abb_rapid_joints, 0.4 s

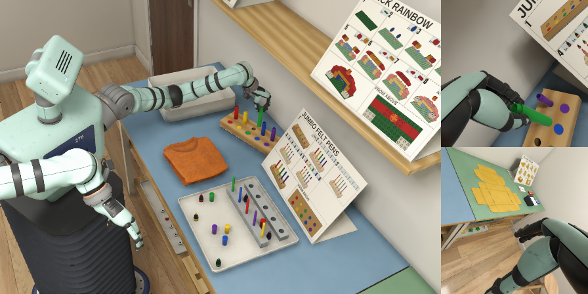R joints 139 71 -104 115 -110 81 -131, 478 -144 1187, 0 0 -100, 100 0 0, 81, tips 13 -10 103, 18 89 104, 3 90 105. L joints 3 62 43 85 71 -105 55, 354 721 988, 1 -1 -100, -61 -80 0, 11, tips 12 -27 105, 18 -52 107, 3 -49 106. Torso joints 245. Base. Camera 1005 -553 2064, -41 62 -67, 81 58 5
T_ROB_R: MoveAbsJ [138.6,70.7,-103.8,114.6,-109.7,80.8,-131.4], vmax, fine, tool0;
T_ROB_R: g_MoveTo 80.6;
T_ROB_R: Set_thumb [12.6,-10.3,103.3];
T_ROB_R: Set_index [17.8,89.0,104.3];
T_ROB_R: Set_middle [3.4,89.6,105.3];
T_ROB_L: MoveAbsJ [3.3,62.0,43.5,84.7,71.0,-104.5,55.1], vmax, fine, tool0;
T_ROB_L: g_MoveTo 11.4;
T_ROB_L: Set_thumb [12.1,-26.5,105.3];
T_ROB_L: Set_index [18.4,-52.1,106.7];
T_ROB_L: Set_middle [3.3,-49.0,106.2];
Set_torso [245.2];
Set_base [0.0,0.0,0.0];

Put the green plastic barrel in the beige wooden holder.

T_ROB_R: MoveAbsJ [138.6,70.7,-103.8,114.5,-109.7,80.8,-131.4], vmax, fine, tool0;
T_ROB_L: MoveAbsJ [-0.9,61.1,49.5,76.3,67.1,-96.4,44.5], vmax, fine, tool0;
T_ROB_L: g_MoveTo 0.0;
T_ROB_L: Set_thumb [12.5,-31.8,104.1];
T_ROB_L: Set_index [18.0,-48.2,105.7];
T_ROB_L: Set_middle [3.4,-47.2,105.5];
